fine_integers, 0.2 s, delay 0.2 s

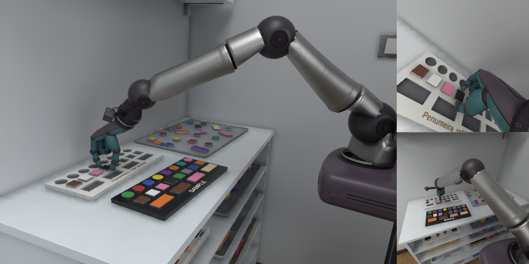R 677 359 28, 0 0 -100, 99 14 0, 19, tips 15 23 124, 15 70 125, 7 44 66, -10 42 59, -22 41 54. Base. Camera 36 931 362, 50 -83 -27, -85 -53 5
67666,35916,2762,20542,23769,-11,1852,1475,2330,12414,1475,6982,12490,678,4382,6582,-1032,4153,5885,-2170,4091,5380,0,0,0

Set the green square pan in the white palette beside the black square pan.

67456,33165,5316,21158,23220,-23,2147,1475,2130,12414,1475,7182,12490,678,4382,7083,-1032,3953,6186,-2070,3891,5682,-4,-14,0
